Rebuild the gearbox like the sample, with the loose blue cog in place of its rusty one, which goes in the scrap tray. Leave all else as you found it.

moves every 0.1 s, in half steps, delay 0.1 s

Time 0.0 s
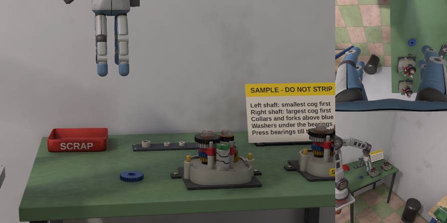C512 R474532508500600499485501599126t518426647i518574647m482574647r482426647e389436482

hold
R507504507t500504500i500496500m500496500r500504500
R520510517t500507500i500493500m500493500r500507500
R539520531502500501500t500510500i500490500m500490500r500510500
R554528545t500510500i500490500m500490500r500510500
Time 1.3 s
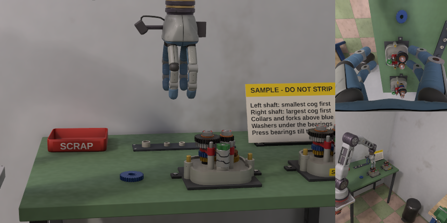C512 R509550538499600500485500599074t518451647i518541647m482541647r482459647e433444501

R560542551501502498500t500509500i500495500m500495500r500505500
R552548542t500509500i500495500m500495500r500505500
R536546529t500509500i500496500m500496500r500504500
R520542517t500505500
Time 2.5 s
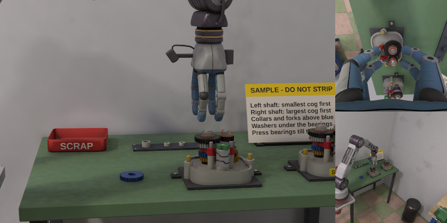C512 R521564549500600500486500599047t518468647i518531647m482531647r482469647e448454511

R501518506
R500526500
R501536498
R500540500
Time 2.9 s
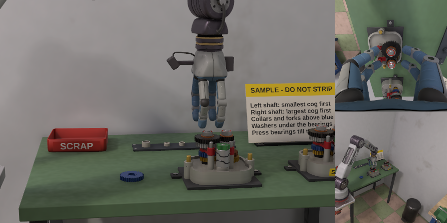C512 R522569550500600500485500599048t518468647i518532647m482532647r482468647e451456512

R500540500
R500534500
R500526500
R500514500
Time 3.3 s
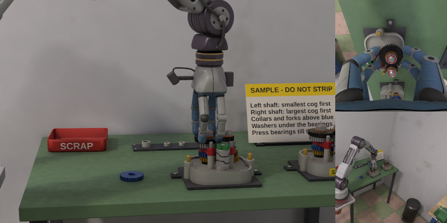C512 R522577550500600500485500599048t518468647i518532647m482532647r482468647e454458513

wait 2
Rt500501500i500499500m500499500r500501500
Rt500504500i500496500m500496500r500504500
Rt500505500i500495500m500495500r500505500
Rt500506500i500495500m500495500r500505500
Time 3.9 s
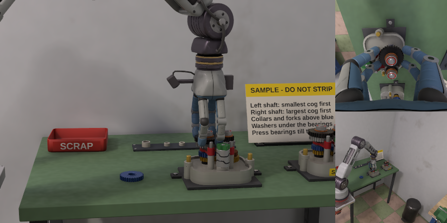C512 R522577550500600500485500599044t518470647i518530647m482530647r482470647e454459514

Rt500506500i500495500m500495500r500505500
Rt500506498i500491498m500491498r500509498
Rt500516495i500476492m500476492r500524492
Rt500526489i500463483m500463483r500536483
Rt500527488i500461481m500461481r500538481
R500498500i500462482m500462482r500538482
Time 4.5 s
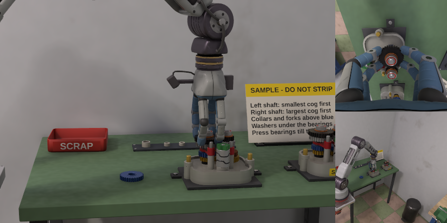C512 R522577550500600500485500599035t519475646i518526646m482526646r482474646e454459514

R500494500
R500492500t499525490r500537483
R500488500
R500486500
R500482500
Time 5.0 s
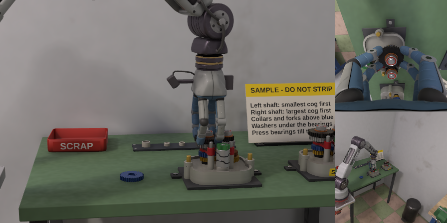C512 R522577550500600500485500599034t520476646i518526646m482526646r482474646e453458513

hold
R500496500
hold
hold
R500496500
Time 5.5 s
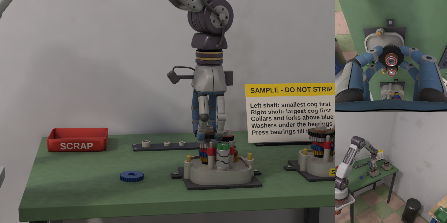C512 R522575550500600500485500599034t520476645i518526646m482526646r482474646e453458513

R500484500t498521492i501467486m501467486r501533486
R500470500t498519493i501470488m501470488r501530488
R496460502t498517494i501472489m501472489r501528489
R490460505t498516495i501473490m501473490r501527490
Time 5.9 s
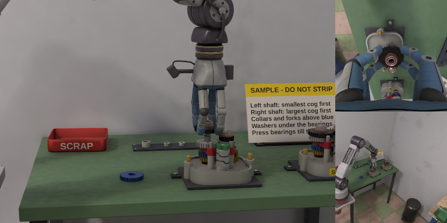C512 R521570550500600500485500599034t520476646i518526646m482526646r482474646e451456512

R469468516t498515495i501475491m501474491r501526491
R447482528i501475491m501475491r501525491
R428496540i501476491m501476491r501524491
R416510545t499515495i501477492m501476492r501524491
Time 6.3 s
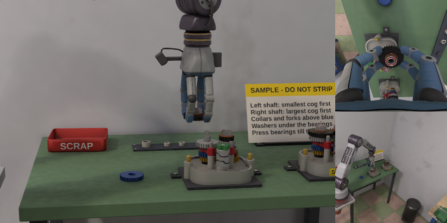C512 R511566555500600500485500599035t519475646i518526646m482526646r482474646e443452513

R413526545i501477492m501476492r501524491
R416542545t498514495i502477492m502477492r502524492
R422554543i502477492m502477492r502523492
R425560541i502477492m502477492r502523492
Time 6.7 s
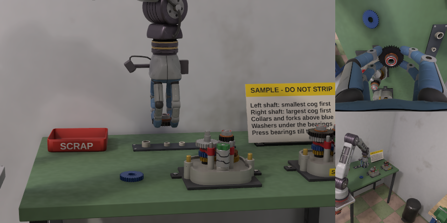C512 R492575566500600500485500599035t519475646i518526646m482526646r482474646e437451518

R434566534i502478492m502477492r502523492
R443570528i502478492m502477492r502523492
R462570519i502478493m502477492r502523492
R482562510i502478493m502477492r502523492
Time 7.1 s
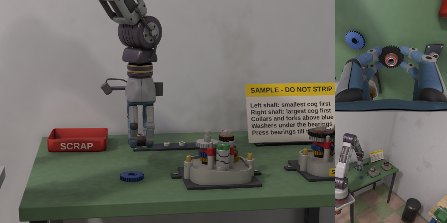C512 R481590571500600500485500599035t519475646i518526646m482526646r482474646e438454526

R493546503i502478493m502477492r502523492
R497528501500500500500i502478492m502477492r502523492
R500520500t499514496i502478492m502477492r502523492
R502516501i502478492m502477492r502523492
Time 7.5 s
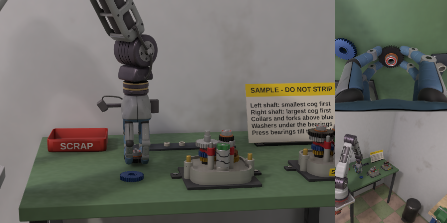C512 R481597571500600500485500599035t519475646i518526646m482526646r482474646e441458530

R500508500i502478493m502477492r502523492
Ri502478492m502477492r502523492
Ri502478492m502477492r502523492
Ri502478492m502477492r502523492
R501504498t499511497i502483495m502483495r502518495
Rt500504499i501494499m501494499r501506499
R500502500t500499500i500501500m500500501r500499500
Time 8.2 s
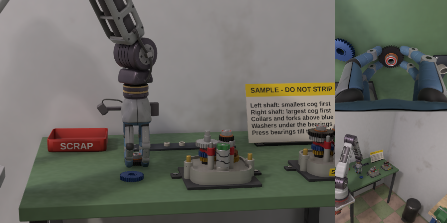C512 R481597571500600500485500599036t519474646i518526646m482527646r482474646e441458530

R500502500m500501500
Rt500499500i500501500
Rm500501500r500499500
Rt500499500i500501500m500502500
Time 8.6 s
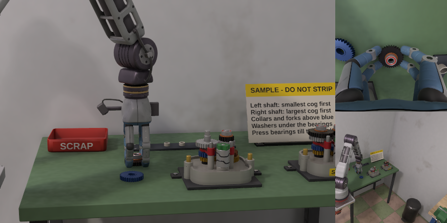C512 R481597572500600500485500599039t520473646i518528646m482528646r482472646e441458530

Ri500501500r500498500
R500500500t499499500
R500484500i500501500
R501466498m500501500
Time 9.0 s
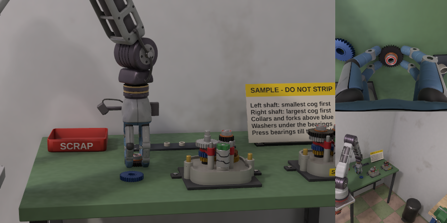C512 R481595572500600500485500599041t519471646i518529646m482530646r482470646e441458530

R505444496
R514432492t500499500
R535428482500498500500
R556432471i500501500
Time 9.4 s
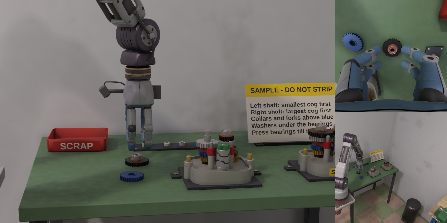C512 R484583570500600500485500599042t519471646i518529646m482530646r482470646e437452523

R570436463500496500500
R574440461
R580450458500496500500
R584458455
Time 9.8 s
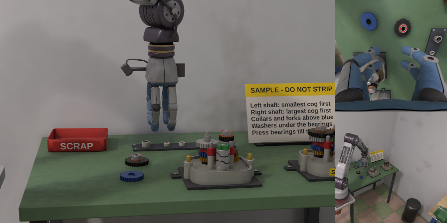C512 R500570561500600501482499598043t519470646i518530646m482530646r482470646e439451515

R584472455498496499500
R580484458
R571502461
R559516469500498500500
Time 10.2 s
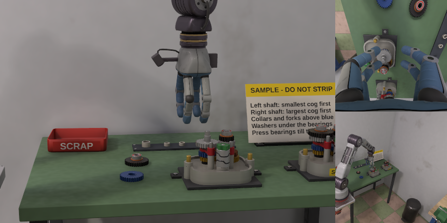C512 R517566552500600500481500598043t519470646i518530646m482530646r482470646e447454512

R535530482
R513538494
R500540500
R500542500
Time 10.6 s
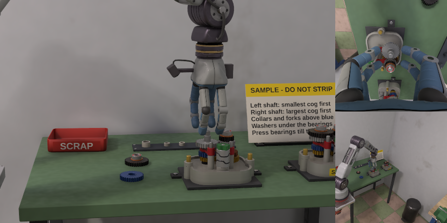C512 R522574550500600500480500598043t519470646i518530646m482530646r482470646e452457513

R500536500
R500532500
R500520500
hold
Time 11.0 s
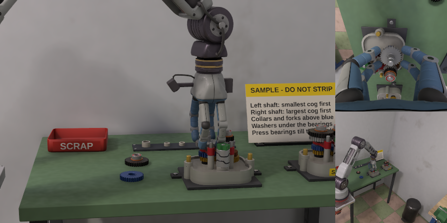C512 R522580550500600500480500598043t519470646i518530646m482530646r482471646e455460514

hold
Rt500501500i500499500m500499500r500501500
Rt500505500i500495500m500495500r500504500
hold
Rt500505500r500504500
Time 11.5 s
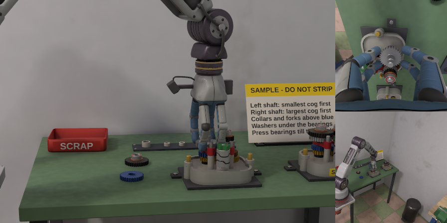C512 R522580550500600500480500598039t519473646i518528646m482528646r482473646e455460514

Rt500505500i500496500m500496500r500504500
Rt499500500i500496500m500496500
Rt500499500i500496500m500496500r500499500
Rt500504499i500496499m500496499r500504499
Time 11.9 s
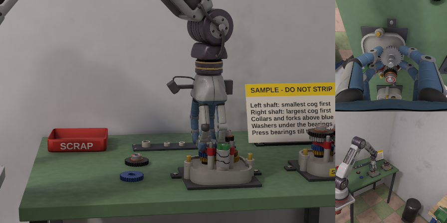C512 R522580550500600500480500598033t518475647i518524647m482524647r482474646e455460514

Rt500510497i500490497m500489497r500512497
Rt500512496i500488496m500488496r500515496
R500498500i500488496m500488496
R500488500t500510497m500487496
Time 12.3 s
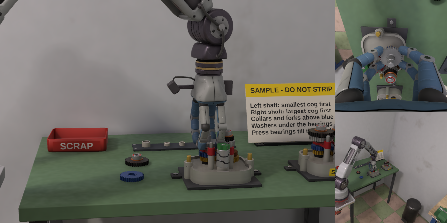C512 R522580550500600500480500598029t519477646i518523646m482523646r482477646e455460514

R500474500i500488496
R500462500
R500458500
R499458502
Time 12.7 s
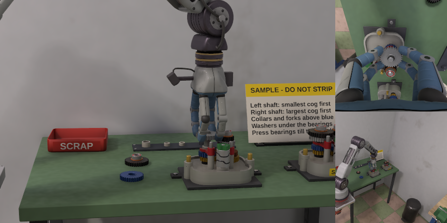C512 R521573550500600500480500598029t519478646i518523646m482523646r482477646e452457513

R500462500
R500478500t499510497i500486496m500485495r500514496
Rt499512496i500484494m500483494r500516494
Rt499513496i500482494m500481493r500518494
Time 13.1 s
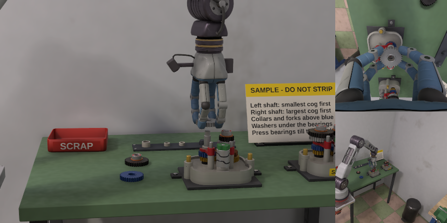C512 R522568550500600500480500598029t519478646i518522646m482523646r482477646e450456512

hold
R498498503
R488498516
R474498531
R456500553
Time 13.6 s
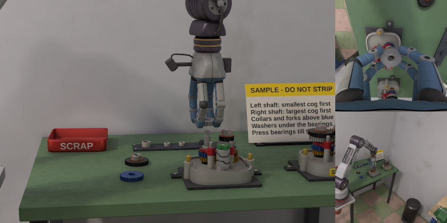C512 R519568553500600500480500598028t519478646i518522646m482523646r482477646e449455513

R442502570
R437522579
R440546574
R450572561
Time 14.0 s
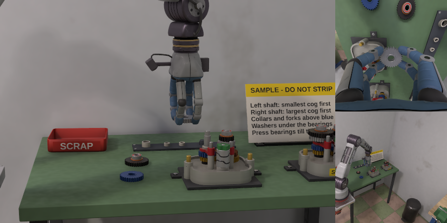C512 R505575570500600500480500598028t519478646i518522646m482523646r482477646e445456521

R463584545
R478588529
R488576516
R495556504
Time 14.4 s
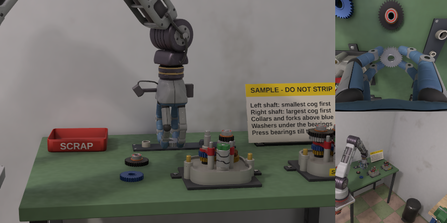C512 R500592576500600500480500598028t519478646i518522646m482523646r482477646e449463530

R497536501
R500524500
R500518500
R500510500
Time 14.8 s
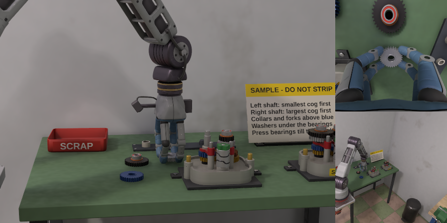C512 R500597576500600500480500598028t519478646i518522646m482523646r482477646e451466532

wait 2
Rt500506498i500491497m500491497r500509497
Rt500501500i500499500m500499500r500501500
Rt500499500i500501500m500501500r500499500
hold
Rt500499500i500501500m500501500r500499500
R500498500t500499500r500499500
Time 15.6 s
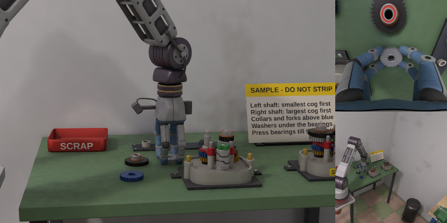C512 R500597576500600500480500598032t519476646i518525646m482525646r482476646e451466532

R500482500t500498500i500501500m500501500r500498500
R501458498t500498500m500501500
R507432493
R517414487500502500500i500501500
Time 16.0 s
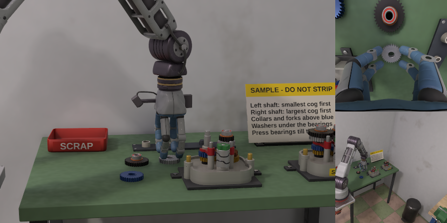C512 R501589575500600500480500598035t519474646i518525646m482526646r482474646e448462529

R532406475
R548410464499504502500t499499500i500501500m500501500
R563426452499504502500
R575444443500504500500i500501500
